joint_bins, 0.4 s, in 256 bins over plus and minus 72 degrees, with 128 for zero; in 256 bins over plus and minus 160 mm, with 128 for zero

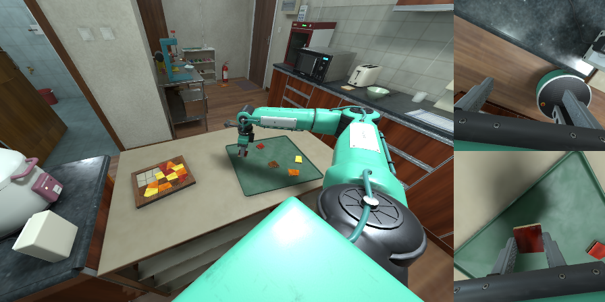R joints 77 74 -87 103 -96 82 -9, 526 -470 900, 0 -1 -100, 62 -78 0, 41. L joints 102 78 -92 109 95 -98 31, 498 464 1057, 0 0 -100, 0 -100 0, 110. Torso joints 631. Base. Head -38 42. Camera 120 -51 1428, 59 -45 -67, -61 -79 0

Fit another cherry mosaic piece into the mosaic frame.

128 111 130 128 125 132 187 72 128 128 128 128 128 128 128 255 128 128 128 128 128 128
